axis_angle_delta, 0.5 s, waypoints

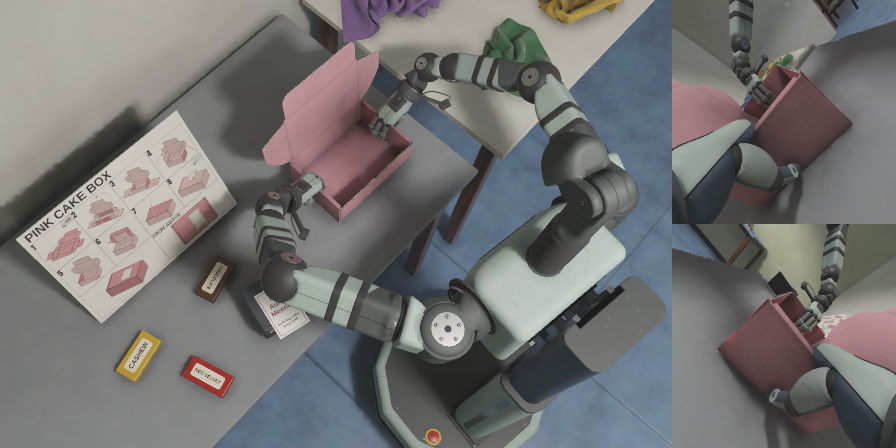R 565 -107 23, -1 24 -97, -7 97 24, 7, tips 12 30 103, 17 48 104, 4 50 103, -11 54 101. L 537 138 23, 5 -23 -97, -20 95 -23, 6, tips 12 -31 103, 17 -49 105, 4 -51 104, -10 -56 102. Base. Camera -32 560 1585, 28 -25 -93, -62 -79 2

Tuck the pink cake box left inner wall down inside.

right position: -0.1 -0.2 -2.1; rotation: 0.07 0.89 -0.45 1.0; gripper: 0.5; thumb: 0.0 0.3 -0.1; index: 0.1 0.0 0.0; middle: 0.0 0.2 0.2; ring: 0.0 0.2 0.1
left position: -0.2 0.2 -2.1; rotation: -0.23 0.95 0.23 1.0; gripper: 0.0; thumb: 0.1 -0.3 -0.1; index: 0.0 0.1 0.0; middle: -0.1 0.0 0.0; ring: 0.0 0.1 0.0
base: 0.0 0.0 0.0
